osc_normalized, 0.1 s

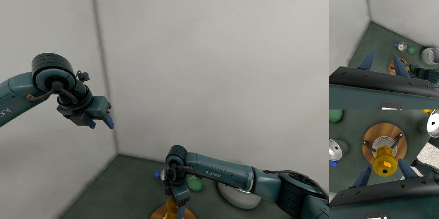R 449 -43 194, 0 0 -100, -94 -34 0, 77. L 498 203 494, 59 -3 -81, -5 -100 0, 53. Base. Camera 123 -1 678, 94 -1 -33, -1 -100 0

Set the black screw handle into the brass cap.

[0.000, 0.000, 0.000, 0.000, 0.000, 0.000, -0.40, 0.000, 0.000, 0.000, 0.000, 0.000, 0.000, 0.04, 0.000, 0.000, 0.000]
